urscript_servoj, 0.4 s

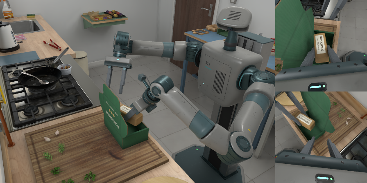R joints 88 41 -61 107 -95 86 19, 664 -140 1078, 38 38 -84, 71 -71 0, 56. L joints 78 29 -54 99 -94 85 -4, 664 26 1037, 20 -56 -80, -94 -34 0, 52. Torso joints 622. Base. Camera 1078 783 1686, -44 -74 -52, -86 50 1
servoj([1.5444, 0.7188, -1.0722, 1.8589, -1.6514, 1.4968, 0.3400]) # right
rq_move(144) # right
servoj([1.3619, 0.4974, -0.9376, 1.7255, -1.6373, 1.4786, -0.0775]) # left
rq_move(152) # left
set_torso([0.622])
set_base([0.000, 0.000, 0.0000])

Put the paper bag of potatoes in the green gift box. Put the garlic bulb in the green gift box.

servoj([1.5441, 0.7198, -1.0715, 1.8603, -1.6507, 1.4963, 0.3402]) # right
servoj([1.2909, 0.4569, -0.9794, 1.6863, -1.7030, 1.4071, -0.1411]) # left
rq_move(160) # left
set_base([0.000, 0.000, 0.0003])
